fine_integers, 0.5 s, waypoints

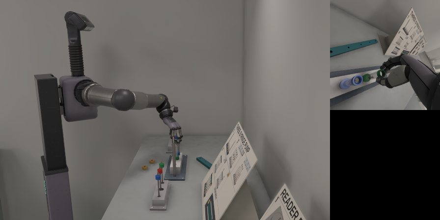R 409 -354 131, 0 0 -100, 15 -99 0, 20, tips 11 24 104, 20 56 105, 5 56 105, -8 35 48. Base. Camera -221 -1710 604, 39 90 -21, 91 -40 -4
40877,-35388,13126,-31327,-2300,51,1971,1101,2369,10439,1983,5577,10458,533,5623,10455,-840,3458,4826,0,0,0

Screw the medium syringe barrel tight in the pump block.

40937,-35460,13127,-30597,-7102,67,1663,1303,2696,10377,1984,5503,10456,529,5564,10434,-843,3455,4835,8,-1,1
